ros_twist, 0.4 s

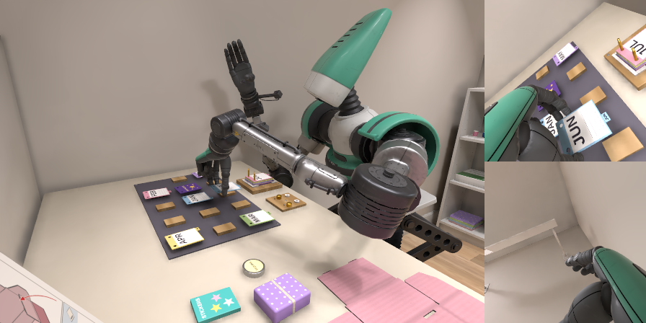R 451 -113 394, 27 88 39, 20 -45 87, 96, tips 15 -12 123, 21 106 124, 4 106 125, -13 107 122, -28 104 102. L 546 97 60, -1 -2 -100, -35 94 -1, 53, tips 15 -13 124, 24 -81 126, 6 -81 125, -10 -41 61, -21 -40 55. Base. Camera 578 820 362, -13 -94 -31, -99 13 -1

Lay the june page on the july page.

right_twist: {linear: {x: 0.000, y: 0.000, z: 0.000}, angular: {x: 0.00, y: 0.00, z: 0.00}}
right_gripper: {position: 0.096}
right_thumb: {thumb_x: 0.000, thumb_y: 0.000, thumb_z: 0.000}
right_index: {index_x: 0.000, index_y: 0.000, index_z: 0.000}
right_middle: {middle_x: 0.000, middle_y: 0.000, middle_z: 0.000}
right_ring: {ring_x: 0.000, ring_y: 0.000, ring_z: 0.000}
right_little: {little_x: 0.000, little_y: 0.000, little_z: 0.000}
left_twist: {linear: {x: -0.153, y: -0.169, z: 0.047}, angular: {x: -0.01, y: 0.04, z: 0.00}}
left_gripper: {position: 0.038}
left_thumb: {thumb_x: 0.000, thumb_y: 0.000, thumb_z: 0.000}
left_index: {index_x: 0.000, index_y: 0.000, index_z: 0.000}
left_middle: {middle_x: 0.000, middle_y: 0.000, middle_z: 0.000}
left_ring: {ring_x: 0.000, ring_y: 0.000, ring_z: 0.000}
left_little: {little_x: 0.000, little_y: 0.000, little_z: 0.000}
cmd_vel: {linear: {x: 0.000, y: 0.000}, angular: {z: 0.000}}
